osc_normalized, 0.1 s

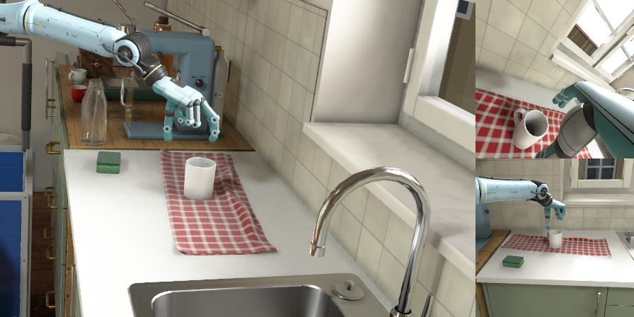R 661 678 173, 10 17 -98, 46 86 19, 102, tips 18 -5 148, 29 115 149, 7 115 149, -11 48 79, -26 47 71. Camera 2248 284 711, -89 30 -34, 28 95 11

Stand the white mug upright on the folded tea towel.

[-0.002, -0.126, 0.039, 0.000, 0.000, 0.000, -0.79, 0.000, 0.000, 0.000, 0.000, 0.000, 0.000, 0.000, 0.000, 0.000, 0.000, 0.000, 0.000, 0.000, 0.000, 0.000]
